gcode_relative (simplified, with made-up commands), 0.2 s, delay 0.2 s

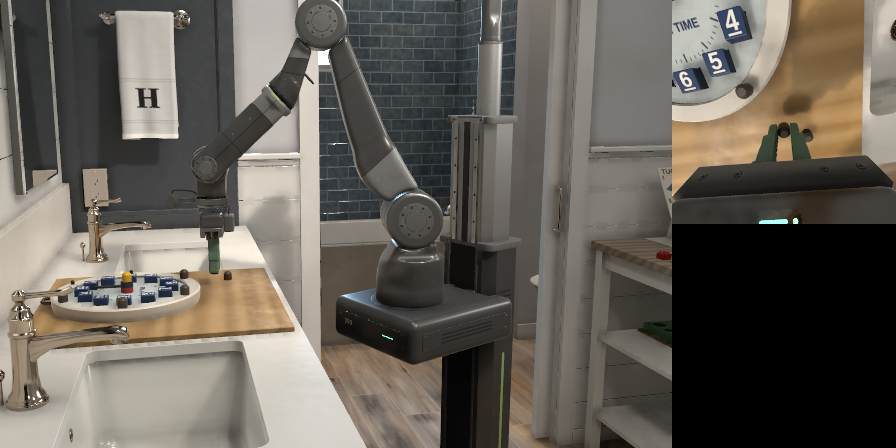R 377 -282 954, 0 0 -100, -52 -86 0, 17. Base. Camera 1070 1091 1315, -59 -79 -17, -80 60 0

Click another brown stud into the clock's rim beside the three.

G91 G1 X49.0 Y-31.4 Z3.4 A0.0 B0.0 C0.0 S0.0
